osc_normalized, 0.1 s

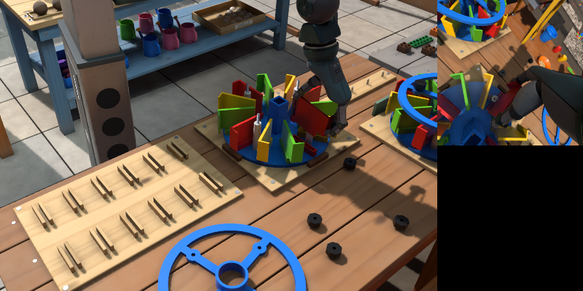R 256 -522 115, -13 36 -92, 31 -87 -38, 89, tips 15 -6 124, 21 99 126, 4 96 126. Base. Camera -264 -1157 680, 33 70 -64, 91 -42 0

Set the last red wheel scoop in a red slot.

[-0.003, 0.000, -0.035, 0.000, 0.000, 0.000, -0.53, 0.000, 0.000, 0.000, 0.000, 0.000, 0.000, 0.000, 0.000, 0.000, 0.000, 0.000, 0.000]
